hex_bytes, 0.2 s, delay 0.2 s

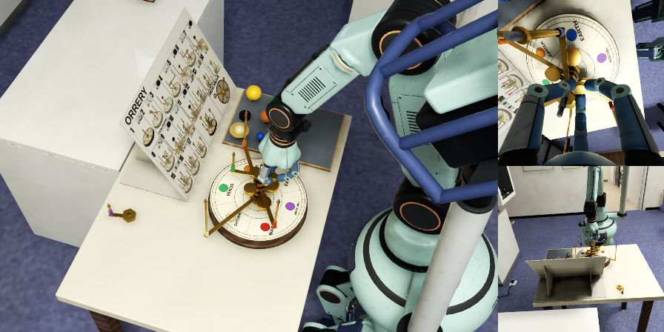R 108 1118 760, -4 100 1, 30 2 -95, 15, tips 0 -17 145, 14 7 145, -13 7 145. Base. Camera 1265, 4 82 58, 100 -4 0

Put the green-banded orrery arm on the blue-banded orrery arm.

7FF8017F9800800800D688007E580E82782880E7DA81D80E800800800
